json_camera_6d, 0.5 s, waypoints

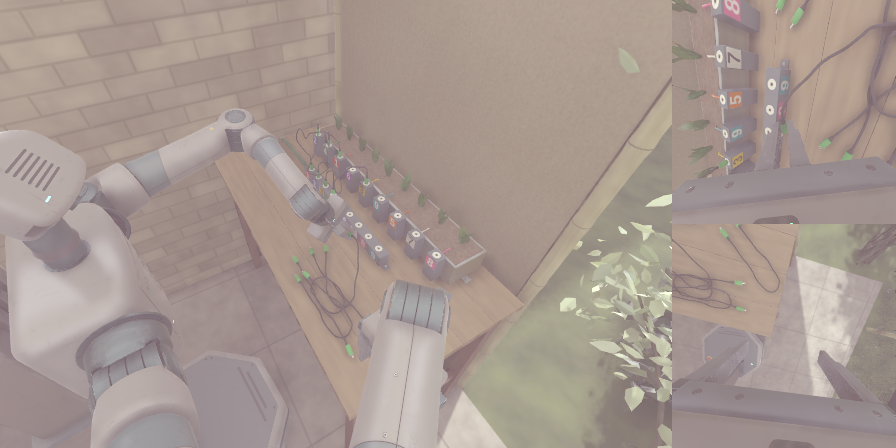R 95 285 589, 1 69 73, 59 59 -56, 128. L 41 30 1057, 43 32 84, -57 82 -2, 12. Base. Camera 885, -1 -69 -73
{"right": {"position": [0.095, 0.285, 0.589], "rotation": [0.809, -0.433, 0.398, 0.588, 0.585, -0.558], "gripper": 0.128}, "left": {"position": [0.041, 0.030, 1.057], "rotation": [0.699, 0.470, -0.539, -0.570, 0.821, -0.022], "gripper": 0.012}, "base": [0.000, 0.000, 0.000]}

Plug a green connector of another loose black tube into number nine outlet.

{"right": {"position": [0.095, 0.285, 0.589], "rotation": [0.809, -0.433, 0.398, 0.588, 0.584, -0.560], "gripper": 0.128}, "left": {"position": [0.104, 0.042, 1.046], "rotation": [0.601, -0.430, -0.673, -0.039, 0.826, -0.562], "gripper": 0.000}, "base": [0.000, 0.000, 0.000]}
